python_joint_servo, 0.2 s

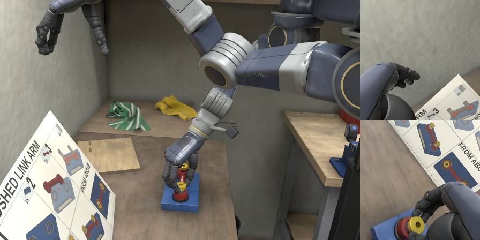R joints 63 63 -126 122 19 -50 51, 354 -96 929, 0 1 -100, 83 56 1, 20, tips 14 30 124, 23 65 125, 6 64 125, -10 43 56, -22 42 51. L joints -49 87 36 65 -57 -98 0, 587 -23 1293, 0 0 -100, -100 0 0, 96, tips 15 12 123, 21 -106 124, 4 -106 125, -13 -107 122, -28 -104 102. Torso joints 691. Base. Camera 355 652 1415, 1 -93 -37, -100 -3 4
right.servo_j([1.095, 1.101, -2.200, 2.121, 0.326, -0.877, 0.898])
right.gripper.move(0.020)
right.move_thumb(0.014, 0.030, 0.124)
right.move_index(0.023, 0.065, 0.125)
right.move_middle(0.006, 0.064, 0.125)
right.move_ring(-0.010, 0.043, 0.056)
right.move_little(-0.022, 0.042, 0.051)
left.servo_j([-0.858, 1.524, 0.630, 1.131, -0.990, -1.715, -0.003])
left.gripper.move(0.096)
left.move_thumb(0.015, 0.012, 0.123)
left.move_index(0.021, -0.106, 0.124)
left.move_middle(0.004, -0.106, 0.125)
left.move_ring(-0.013, -0.107, 0.122)
left.move_little(-0.028, -0.104, 0.102)
torso.move(0.691)
base.move(0.000, 0.000, 0.000)

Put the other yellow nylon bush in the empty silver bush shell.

right.servo_j([1.095, 1.100, -2.201, 2.121, 0.325, -0.878, 0.899])
right.gripper.move(0.018)
right.move_thumb(0.014, 0.029, 0.124)
right.move_index(0.023, 0.066, 0.125)
right.move_middle(0.006, 0.065, 0.125)
